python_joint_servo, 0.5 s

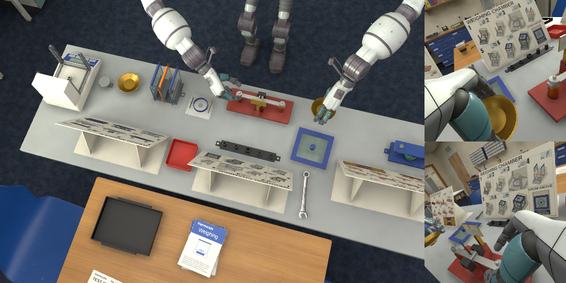R joints 93 45 -84 98 95 -24 41, 747 21 123, -25 77 -59, 96 28 -4, 26, tips 22 26 153, 22 90 155, 8 54 93. L joints 117 74 -106 104 78 -36 32, 728 406 115, -2 -21 -98, -99 11 0, 99, tips 21 0 154, 30 -121 155, 6 -119 154. Torso joints 439. Base. Camera 1622 269 1933, -32 -15 -94, -28 96 -6
right.servo_j([1.629, 0.781, -1.463, 1.706, 1.662, -0.414, 0.721])
right.gripper.move(0.026)
right.move_thumb(0.022, 0.026, 0.153)
right.move_index(0.022, 0.090, 0.155)
right.move_middle(0.008, 0.054, 0.093)
left.servo_j([2.040, 1.300, -1.851, 1.807, 1.354, -0.627, 0.563])
left.gripper.move(0.099)
left.move_thumb(0.021, 0.000, 0.154)
left.move_index(0.030, -0.121, 0.155)
left.move_middle(0.006, -0.119, 0.154)
torso.move(0.439)
base.move(0.000, 0.000, 0.000)

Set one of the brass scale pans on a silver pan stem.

right.servo_j([1.626, 0.780, -1.463, 1.705, 1.663, -0.412, 0.719])
right.move_index(0.022, 0.089, 0.154)
left.servo_j([2.081, 1.147, -1.828, 1.882, 1.316, -0.690, 0.654])
left.gripper.move(0.085)
left.move_thumb(0.022, -0.019, 0.155)
left.move_index(0.029, -0.106, 0.156)
left.move_middle(0.005, -0.115, 0.155)
torso.move(0.440)
